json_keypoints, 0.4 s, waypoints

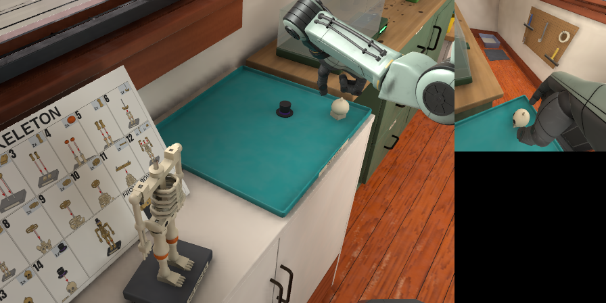R 410 -285 94, 13 -22 -97, -87 -50 0, 36, tips 19 18 149, 20 94 150, 8 52 89, -13 48 80. Camera 165 718 694, 38 -68 -63, -87 -49 0
{"arm": {"points": [394.7, -258.8, 210.0, 434.9, -271.4, 94.1, 385.9, -299.5, 94.0], "thumb": [19.1, 17.9, 148.7], "index": [19.7, 94.4, 149.9], "middle": [8.2, 52.5, 89.4], "ring": [-13.3, 48.2, 80.0]}}

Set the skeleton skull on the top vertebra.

{"arm": {"points": [386.2, -271.0, 174.4, 426.3, -283.6, 58.5, 377.6, -311.8, 58.4], "thumb": [19.2, 17.6, 148.8], "index": [19.3, 94.7, 149.8], "middle": [8.1, 51.8, 88.7], "ring": [-13.3, 48.2, 80.2]}}
